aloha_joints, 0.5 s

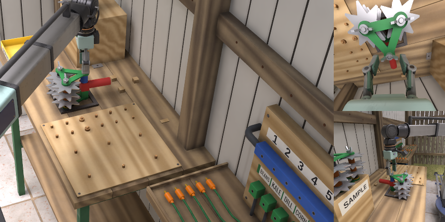R joints 45 92 178 178 0 -92 -121, 629 -573 108, 0 0 -100, 97 -23 0, 51. Torso joints 665. Base. Camera -866 -1 1184, 67 -41 -62, -46 -88 10
[0.780, 1.609, 0.178, 0.178, 0.000, -1.611, -2.120, 0.54, 0.665, 0.000, 0.000, 0.000]

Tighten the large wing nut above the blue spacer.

[0.780, 1.609, 0.178, 0.178, -0.001, -1.611, -2.918, 0.14, 0.665, 0.000, 0.000, 0.000]
